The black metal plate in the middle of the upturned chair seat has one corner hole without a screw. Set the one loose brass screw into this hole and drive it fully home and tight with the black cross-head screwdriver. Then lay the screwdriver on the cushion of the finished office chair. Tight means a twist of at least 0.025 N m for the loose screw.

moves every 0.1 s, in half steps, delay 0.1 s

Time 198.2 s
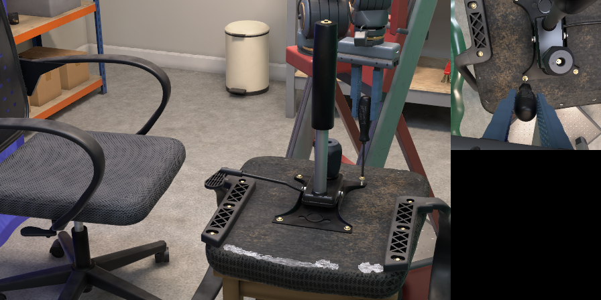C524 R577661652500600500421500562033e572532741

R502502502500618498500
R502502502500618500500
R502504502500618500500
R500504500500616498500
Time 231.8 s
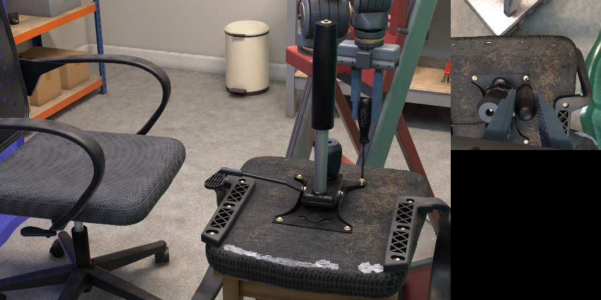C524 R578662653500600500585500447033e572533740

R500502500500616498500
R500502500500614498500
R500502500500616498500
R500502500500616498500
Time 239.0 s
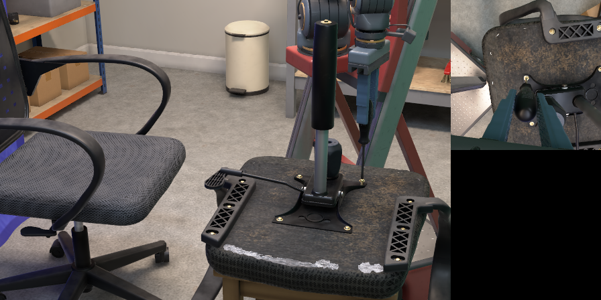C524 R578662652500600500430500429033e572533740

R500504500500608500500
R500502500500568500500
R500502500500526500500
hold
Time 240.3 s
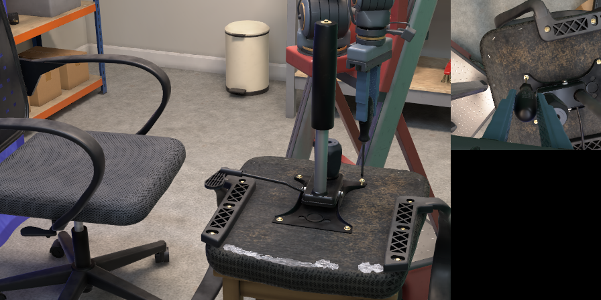C524 R578661653500600500457500410033e572532741

R498500500500386502500
R498500500500384502500
R498500500500386502500
R498498500500386502500
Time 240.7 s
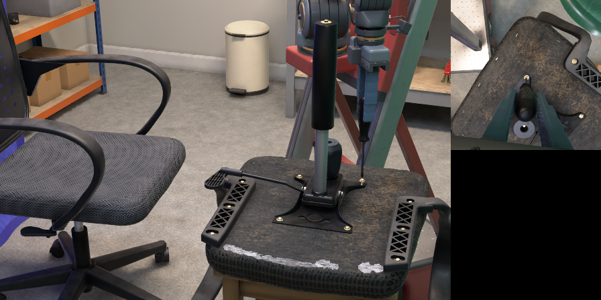C524 R578661653500600500538500407033e572532741

R498498500502386502500
R498500500502384502500
R500500498500384502500
R500500498500384502500
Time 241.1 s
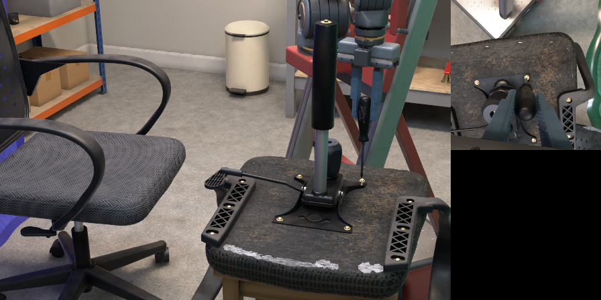C524 R577661653500600500590500456033e572532741

R500498498500386502500
R500500498500384502500
R500498500500384502500
R500500500500384502500
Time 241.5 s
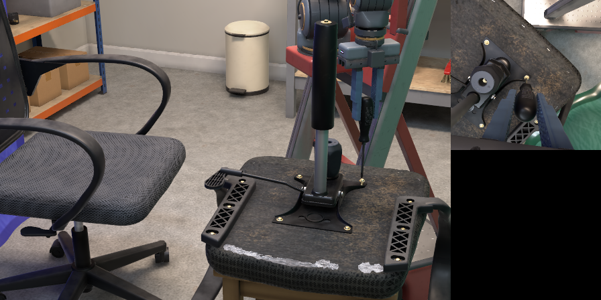C524 R577661652500600500593500538033e572532740

R500500498500384502500
R502500498500386502500
R502498500500386502500
R502498500500384502500
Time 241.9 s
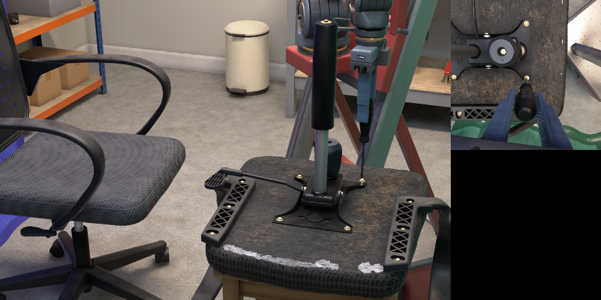C524 R578661652500600500524500597033e572532740

R500500500500384500500
R502500500500384500500
R502500500500384502500
R502498500500386502500
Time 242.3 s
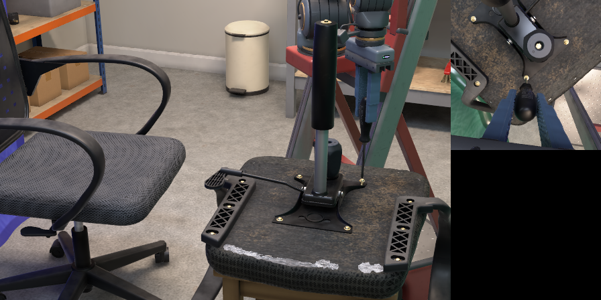C524 R578661652501600500452500588033e572533740

R500500502500384502500
R500500502500394502500
R502506502500432500500
R502510500500480500500
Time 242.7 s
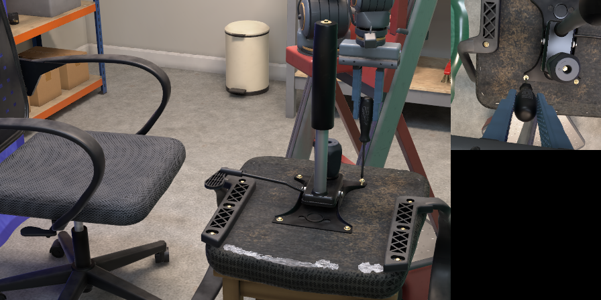C524 R578661652500600500403500526033e572532740

R498508500500542500500
R498504500500588498500
R498504500500612498500
R498504500500616498500
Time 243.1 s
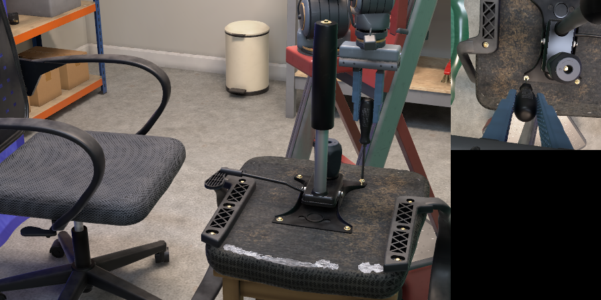C524 R578662652501600500415501553033e572533740

R498504500500618498500
R498504500500618498500
R500504500500616500500
R500504500500618500500
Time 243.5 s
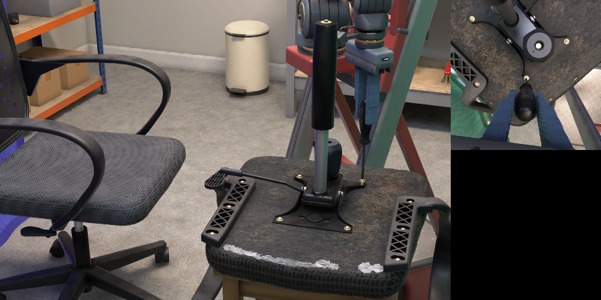C524 R578662652501600500483500598033e572533739

R498504502500618498500
R498504502500618498500
R498504502500618498500
R500504502500616498500
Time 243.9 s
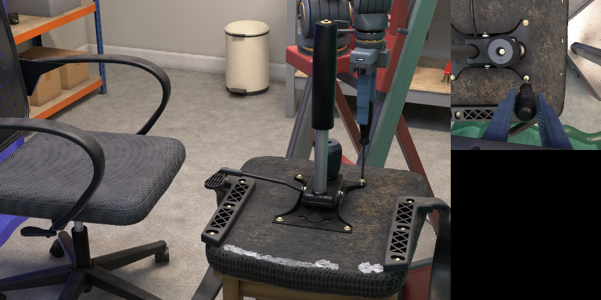C524 R578663652501600500553500585033e572533740

R500504502500616498500
R500504502500618500500
R500504502500618498500
R500502502500618498500
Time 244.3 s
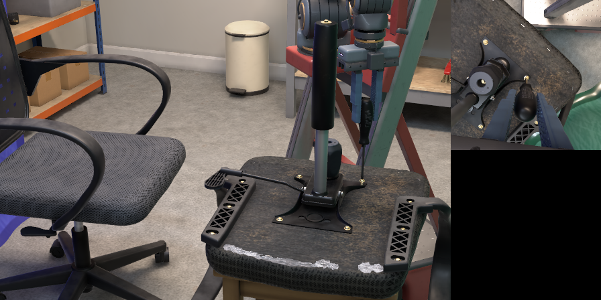C524 R578663652500600500598500517033e572533740

R502502502500618498500
R502504500502618498500
R502504500500616498500
R502504500500616498500
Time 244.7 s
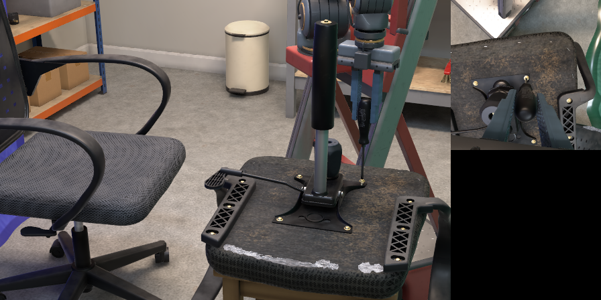C524 R578663653500600500572500430033e572533740

R502504502500616498500
R500502500500618498500
R500504500500618498500
R502504500500618498500
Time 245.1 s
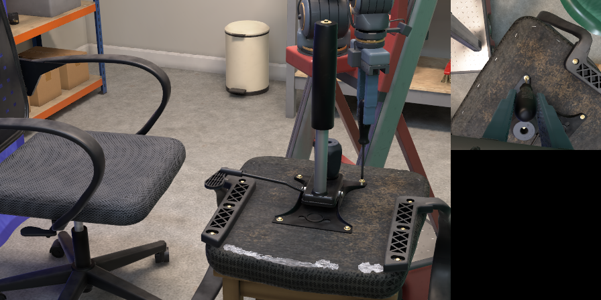C524 R578663653500600500507500400033e572533740

R502504500500618498500
R500504500500616498500
R500504498500616498500
R500502498500610500500
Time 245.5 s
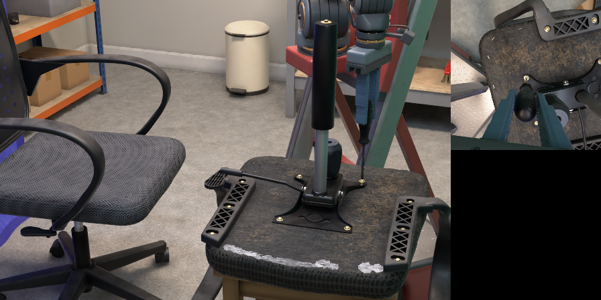C524 R578663653501600500423500436033e572533740

R500502500500570500500
R498502500500528500500
R500502500500506500500
R500502500
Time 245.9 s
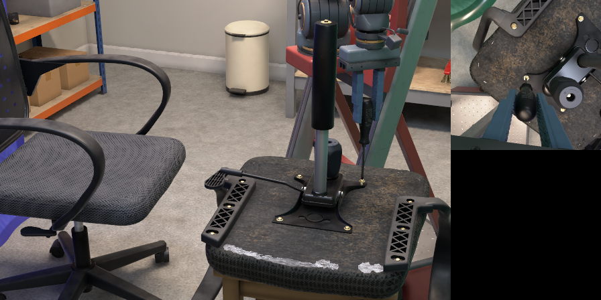C524 R578663652501600500404501473033e572533739

hold
hold
R500496500
R500490500500492500500
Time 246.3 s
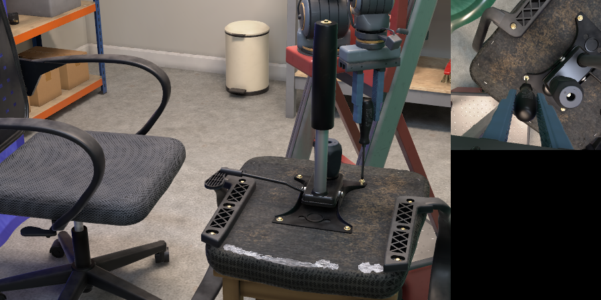C524 R578663652500600500404500473033e572533740

R500488502500452502500
R500494502500410502500
R500498502500388502500
R500500502500386500500
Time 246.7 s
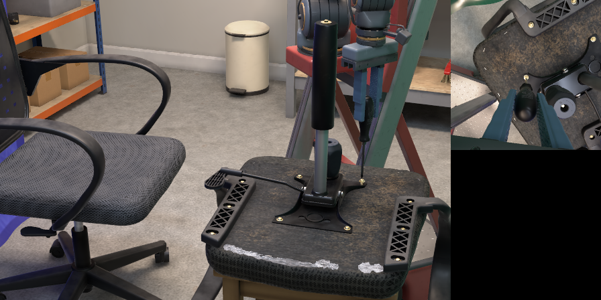C524 R578661653500600500431500428033e572532741

R500498502500386500500
R498500500500386502500
R498500500500384502500
R498500502500384502500
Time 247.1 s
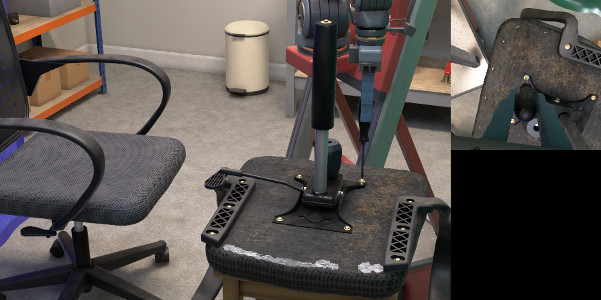C524 R578661653500600500507500400033e572532741

R498498502500384502500
R498498500500384502500
R498500498502386502500
R498500498502384502500
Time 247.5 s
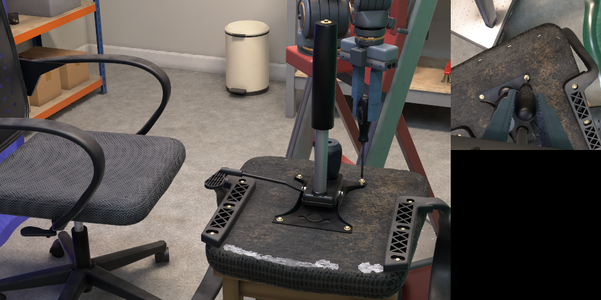C524 R577661653500600500579500439033e572532741

R500500500500384502500
R500498500500384502500
R498498498500386502500
R498500498500384502500
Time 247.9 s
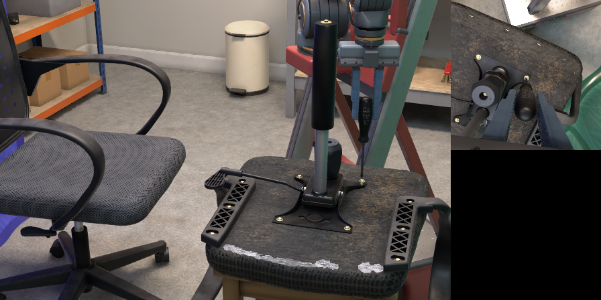C524 R577661652500600500598500517033e572532740

R500500498500384502500
R502500498500384502500
R502498498500386502500
R500500500500384502500
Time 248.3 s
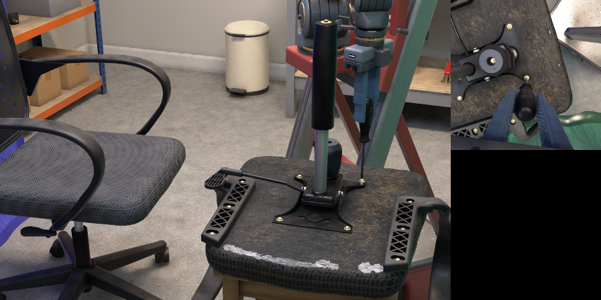C524 R578661652500600500553500585033e572533740

R500500500500386502500
R502500500500386502500
R502498500500384500500
R502498500500384502500
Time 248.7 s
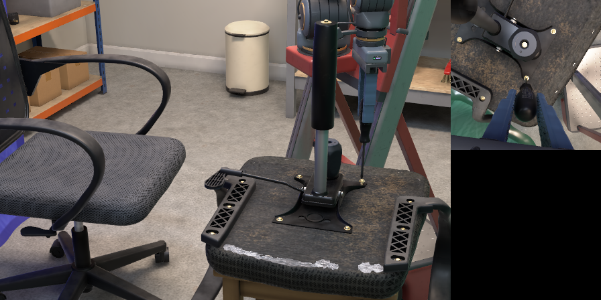C524 R578661652500600500482500598033e572533740

R502500500500386502500
R502500500500386502500
R500500500500384500500
R500500502500392500500
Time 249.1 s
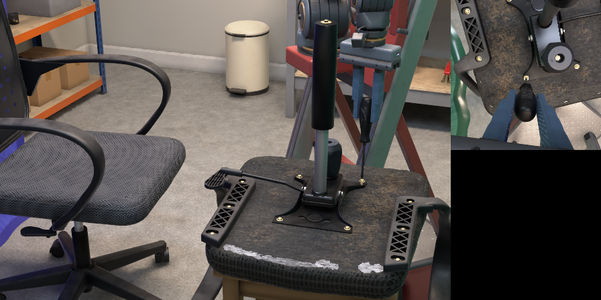C524 R578662652500600500415500553033e572533740

R502506502500432502500
R502510500500480502500
R500508498500542500500
R498502500500588498500
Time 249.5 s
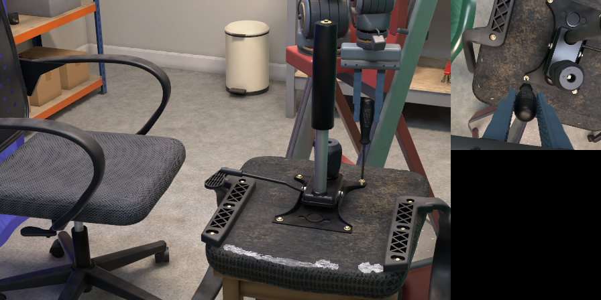C524 R578663652500600500402500519033e572533740

R498504500500612498500
R498504500500618498500
R498504500500618498500
R498504500500616498500
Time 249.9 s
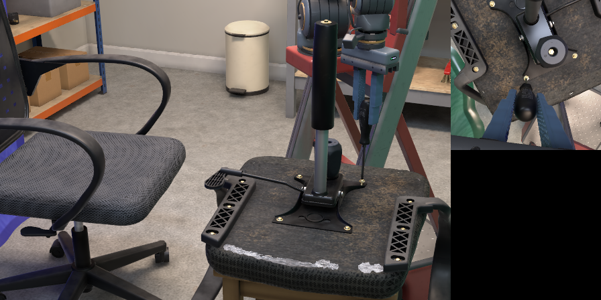C524 R578663652500600500453500588033e572533739

R498504502500618498500
R498504502500618498500
R498504502500616500500
R500504502500618500500
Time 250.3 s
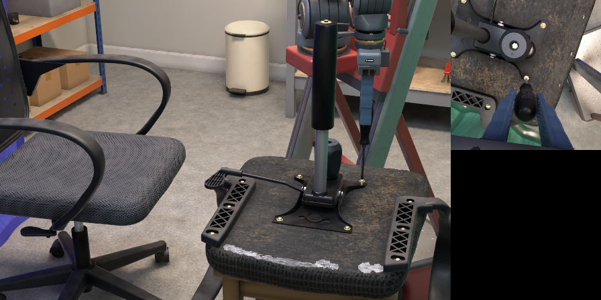C524 R578663652501600500524500597033e572533739

R500504502500618500500
R500504502500616498500
R498504502500618498500
R500502502500616498500
